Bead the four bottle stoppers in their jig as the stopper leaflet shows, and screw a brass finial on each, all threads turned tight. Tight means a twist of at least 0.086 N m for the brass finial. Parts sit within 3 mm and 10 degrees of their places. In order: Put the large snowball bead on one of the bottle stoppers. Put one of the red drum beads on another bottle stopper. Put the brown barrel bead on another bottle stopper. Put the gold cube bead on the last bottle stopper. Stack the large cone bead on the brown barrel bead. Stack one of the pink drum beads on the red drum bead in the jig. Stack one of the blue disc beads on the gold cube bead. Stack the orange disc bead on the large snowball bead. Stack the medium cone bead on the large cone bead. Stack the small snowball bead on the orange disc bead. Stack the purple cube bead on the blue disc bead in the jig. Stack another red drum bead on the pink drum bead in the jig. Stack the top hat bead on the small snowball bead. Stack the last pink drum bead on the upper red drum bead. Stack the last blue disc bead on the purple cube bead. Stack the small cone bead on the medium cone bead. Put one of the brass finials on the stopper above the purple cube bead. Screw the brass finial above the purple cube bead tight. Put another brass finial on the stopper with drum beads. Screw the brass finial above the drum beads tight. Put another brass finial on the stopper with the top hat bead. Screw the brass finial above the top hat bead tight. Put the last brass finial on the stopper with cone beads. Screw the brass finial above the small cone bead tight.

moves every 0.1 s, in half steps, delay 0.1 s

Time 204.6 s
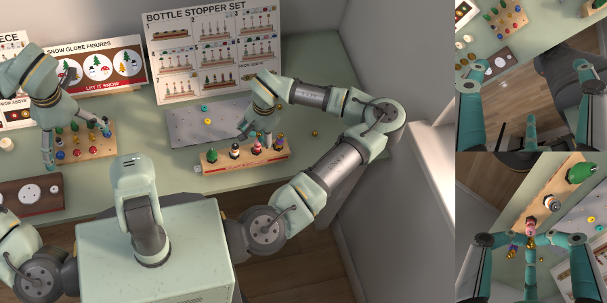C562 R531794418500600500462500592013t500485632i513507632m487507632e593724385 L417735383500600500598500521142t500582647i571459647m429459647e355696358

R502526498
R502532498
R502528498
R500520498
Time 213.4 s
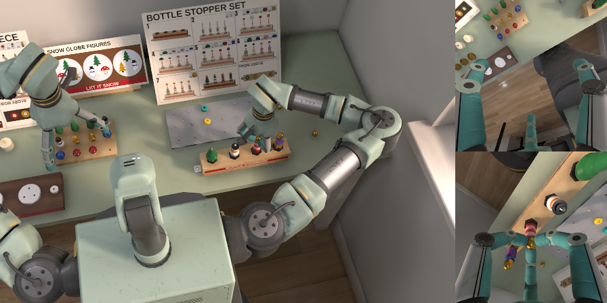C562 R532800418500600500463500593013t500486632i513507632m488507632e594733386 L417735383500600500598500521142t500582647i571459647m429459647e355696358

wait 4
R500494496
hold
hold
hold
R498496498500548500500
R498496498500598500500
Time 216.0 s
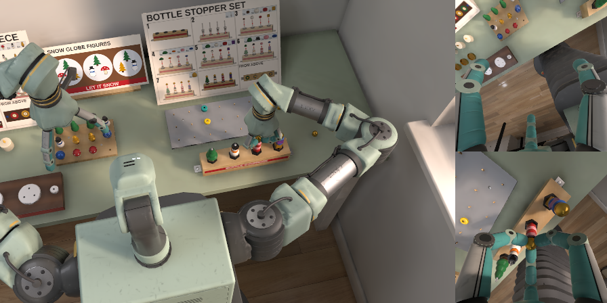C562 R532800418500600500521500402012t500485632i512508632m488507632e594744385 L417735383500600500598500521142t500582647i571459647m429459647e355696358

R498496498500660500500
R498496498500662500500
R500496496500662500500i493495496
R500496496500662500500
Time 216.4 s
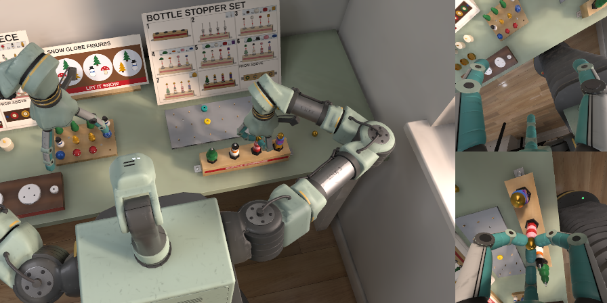C562 R532800418500600500437500422012t500485632i512508632m488506632e594748385 L417735383500600500598500521142t500582647i571459647m429459647e355696358

R500498496500660500500
R498498498500660500500
R498498498500660500500
R498496498500662500500
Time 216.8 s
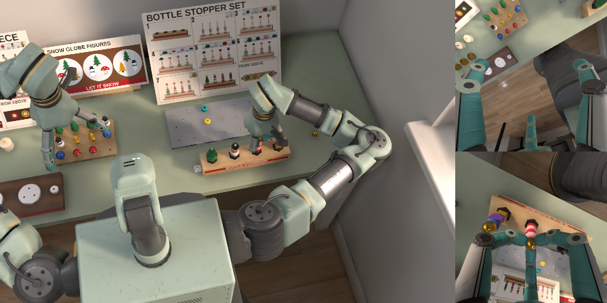C562 R532800418500600500400500501012t500485632i513507632m488506632e593753385 L417735383500600500598500521142t500582647i571459647m429459647e355696358

R500496498500662500500
R500496498500652500500t500505497i494497496m505496496
R500498498500602500500t500502499i498499499m502499499
R500498496500538500500t500499500i501500500m499500500
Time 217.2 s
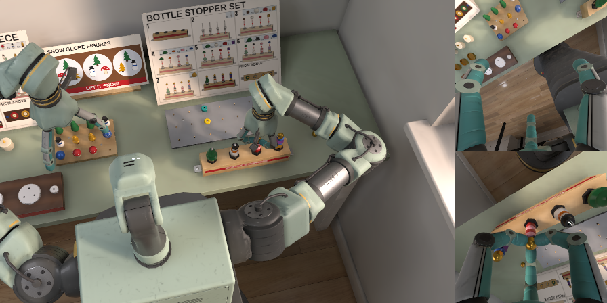C562 R532800418500600500438500578012t500485632i513507632m488507632e591758385 L417735383500600500598500521142t500582647i571459647m429459647e355696358

R500498496500460500500t500498500i502501500m498501500
R500498496500400500500t500497500i502501500m497501500
R500496498500362500500
R500496498500348500500
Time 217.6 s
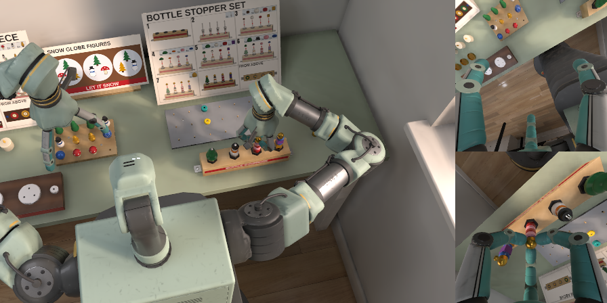C562 R532800418500600500430500571018t500482633i515508633m485508632e592757385 L417735383500600500598500521142t500582647i571459647m429459647e355696358

R498496498500344500500
R498496498500342500500
R500496498500342500500
R500498498500342500500i500501500m500501500
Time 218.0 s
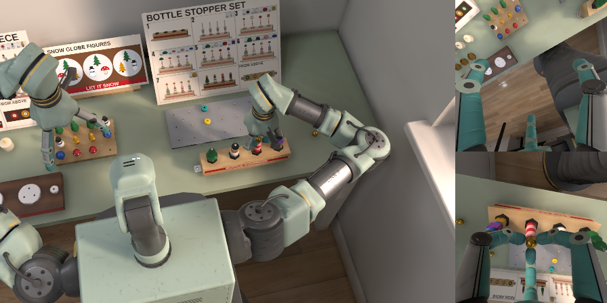C562 R532800418500600500400500504020t500482633i516508633m484508632e593753385 L417735383500600500598500521142t500582647i571459647m429459647e355696358

R500498498500342500500
R498498498500340500500
R500496498500340500500
R500496498500342500500i501500500
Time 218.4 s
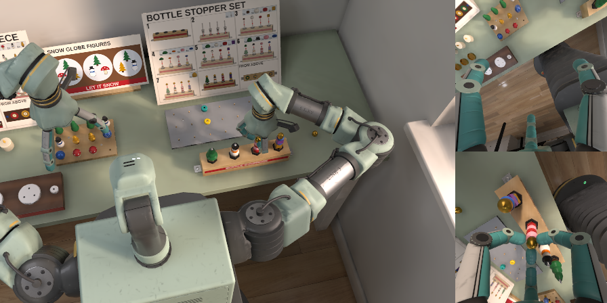C562 R532800418500600500434500425020t500481633i516509633m484509632e593748385 L417735383500600500598500521142t500582647i571459647m429459647e355696358

R500496496500342500500
R498496496500342500500m499500500
R498498496500342500500
R498498498500342500500
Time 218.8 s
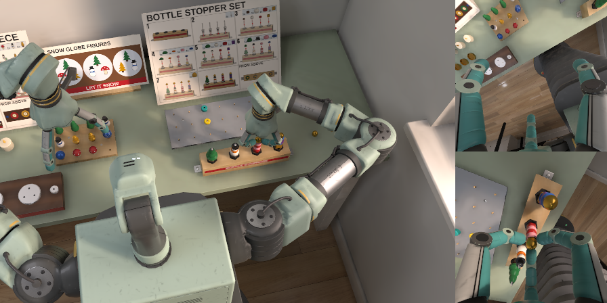C562 R532800418500600500516500401021t500481633i516509633m484509632e594744385 L417735383500600500598500521142t500582647i571459647m429459647e355696358

R500498498500342502500
R500496498500342502500
R500496498500342500500
R500496498500342500500
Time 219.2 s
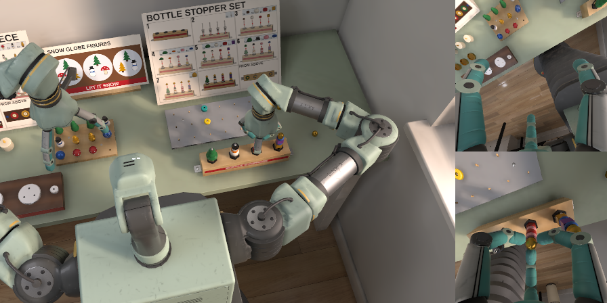C562 R532800418500600500586500449021t500481633i516509633m484509633e594741385 L417735383500600500598500521142t500582647i571459647m429459647e355696358

R500496498500340500500
R498496498500340500500
R500498498500342500500
R498498498500342500500
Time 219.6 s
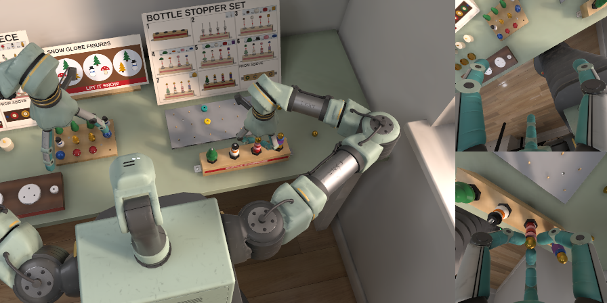C562 R532800418500600500594500534021t500481633i516509633m484509633e594738386 L417735383500600500598500521142t500582647i571459647m429459647e355696358

R500498498500342500500
R498496498500342500500
R500496498500342500500
R498496498500350500500t500504500i496498500m504498500
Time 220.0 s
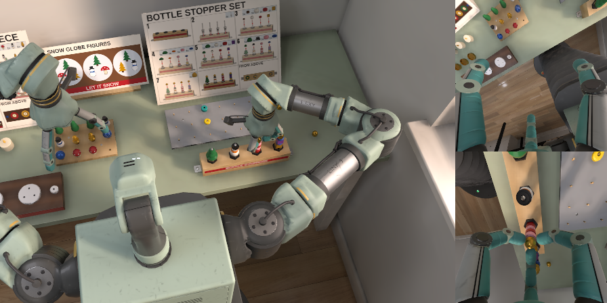C562 R532800418500600500533500594021t500481633i516509633m484509633e594735386 L417735383500600500598500521142t500582647i571459647m429459647e355696358

R500498496500390500500t500505500i495498500
R498498498500438500500t500505500i495498500m504498500
Rt500499500i499499500m501500500
R500498498t500502498i497497497m504498497
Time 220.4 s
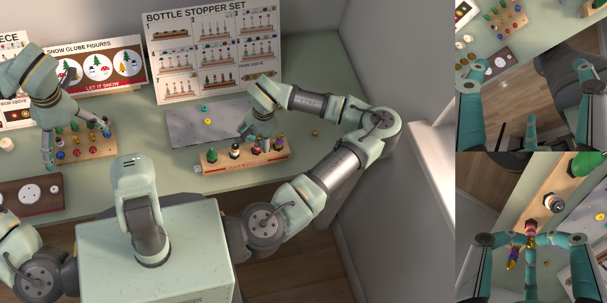C562 R532800418500600500467500594015t500485633i513508633m486508633e594733386 L417735383500600500598500521142t500582647i571459647m429459647e355696358

R500498498500498500500t500505496i493495494m508496494
Rt500507495i491495493m509495493
Rt500506496i492495494
Rm508496495
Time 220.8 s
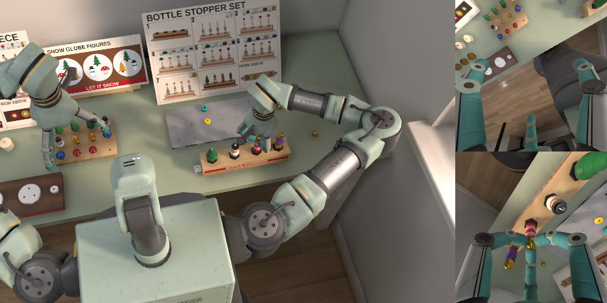C562 R532800418500600500464500593013t500485632i512507632m487507632e594733386 L417735383500600500598500521142t500582647i571459647m429459647e355696358

Rt500505497
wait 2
R498496496500550500500
R498496496500600500500
R500496496500642500500
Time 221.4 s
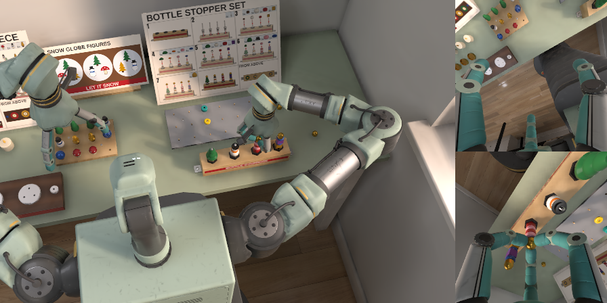C562 R532800418500600500468500595013t500485632i512507632m487507632e594733386 L417735383500600500598500521142t500582647i571459647m429459647e355696358

R500496498500656500500e498514502
R500496498500660500500
R498496498500660500500
R498496498500660500500
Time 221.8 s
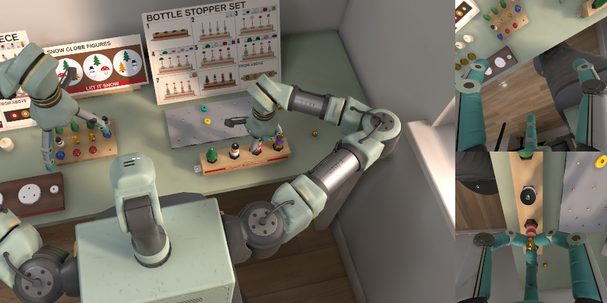C562 R532800418500600500547500588013t500485632i513506632m487507632e594735386 L417735383500600500598500521142t500582647i571459647m429459647e355696358

R500496498500660500500
R500496498500660500500
R500496498500662500500
R498496498502662500500
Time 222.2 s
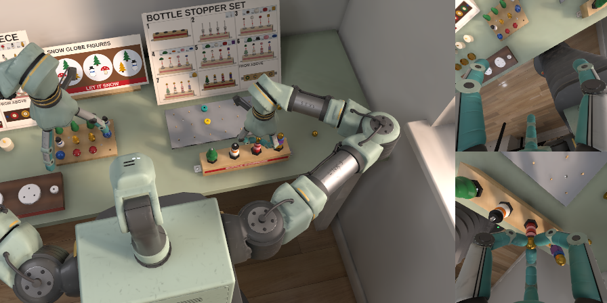C562 R532800418500600500598500520013t500485632i513506632m487507632e594738385 L417735383500600500598500521142t500582647i571459647m429459647e355696358

R498496498500662498500i492497495m507494495
R498496498500660498500
R498498498500660500500
R500498498500660500500
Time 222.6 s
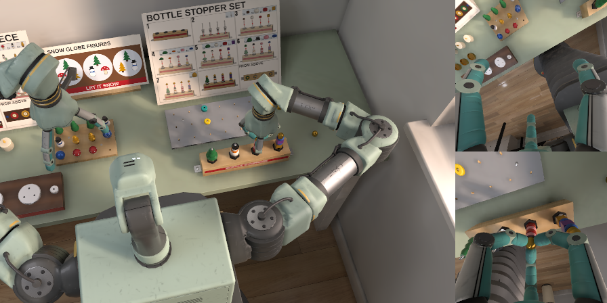C562 R532800418500600500576500436013t500485632i513507632m487507632e594742385 L417735383500600500598500521142t500582647i571459647m429459647e355696358

R500498496500662500500e494518503
R500496496500662500500
R498496498500662498500
R498496498500660500500
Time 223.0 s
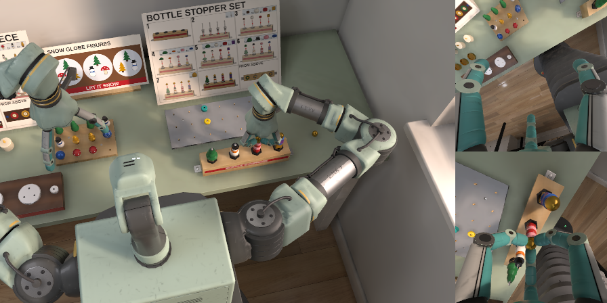C562 R532800418500600500497500400013t500485632i512507632m487507632e594745385 L417735383500600500598500521142t500582647i571459647m429459647e355696358

R498496498500660500500
R500496498500660500500
R500496496500662498500
R500498496500662498500
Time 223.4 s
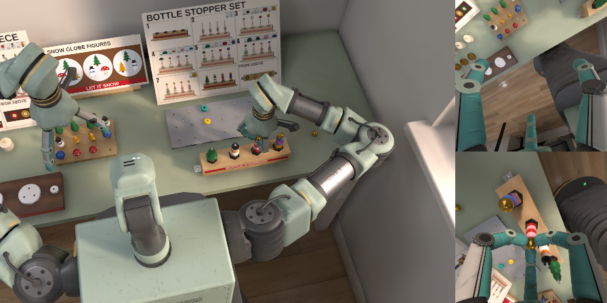C562 R532800418500600500421500439013t500485632i512507632m487507632e593749385 L417735383500600500598500521142t500582647i571459647m429459647e355696358

R498498498500662500500
R498498498500660500500
R500496498500660500500
R500496498500660500500
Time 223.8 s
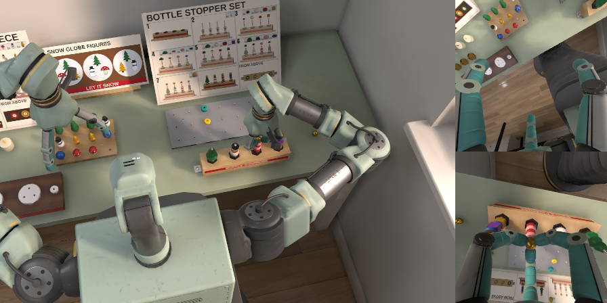C562 R532800418500600500403500524013t500485632i512507632m487506632e592754385 L417735383500600500598500521142t500582647i571459647m429459647e355696358

R500496498500652500500t500504497i494497496m506497496
R498498496500602500500t500501499i498499499m502499499
R500498496500540500500t500499500i501500500m499500500
R500496496500460500500t500498500i502501500m498501500
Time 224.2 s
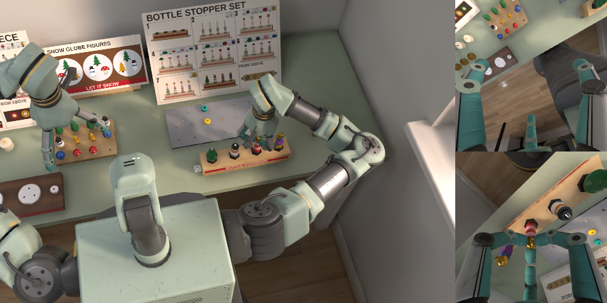C562 R532800418500600500452500588013t500485632i513507632m487507632e591760384 L417735383500600500598500521142t500582647i571459647m429459647e355696358

R500496498500400500500t500498500m498501500
R498496498500362500500
R500498498500348500500
R498498498500344500500
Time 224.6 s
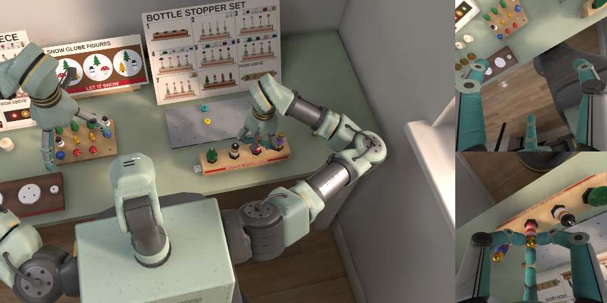C562 R532800418500600500424500564018t500483632i515508632m485508632e592757385 L417735383500600500598500521142t500582647i571459647m429459647e355696358

R500498498500342500500
R500496498500342500500
R500496498500342500500
R500496498500342500500
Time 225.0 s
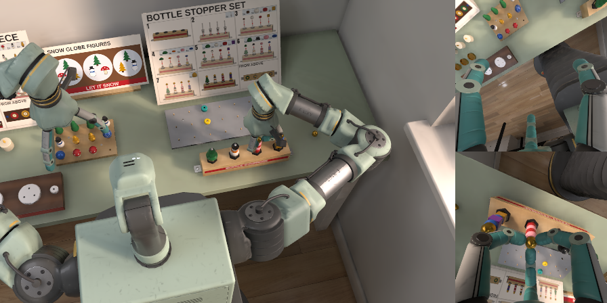C562 R532800418500600499401500483019t500482632i515508632m484508632e593751385 L417735383500600500598500521142t500582647i571459647m429459647e355696358

R498496498500342500500
R500498498500340502500
R500498496500342502500
R500498496500342500500
